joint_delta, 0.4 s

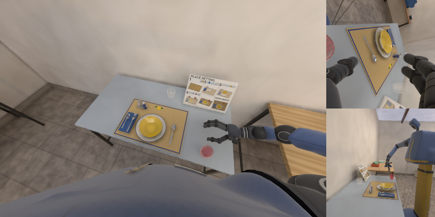R joints 43 88 -89 127 -15 25 61, 428 -280 225, 13 88 -46, 47 35 81, 96, tips 0 -60 177, 15 58 178, -15 58 178. Torso joints 867. Base. Head 4 55. Camera 124 -4 911, 57 5 -82, 7 -100 -1

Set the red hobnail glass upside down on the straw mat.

R445523470396515689652501t500500500i500500500m500500500 B500500500 E500500
